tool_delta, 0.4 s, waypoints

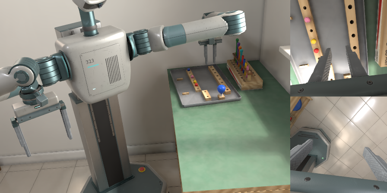R -382 545 751, 0 100 0, -85 0 -53, 128. L 317 678 1608, 1 100 0, 100 -1 4, 36. Base. Camera 833, -6 48 88, 99 12 0

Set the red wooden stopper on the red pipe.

R500500500500500500500 L470407570501500497500 B500500500
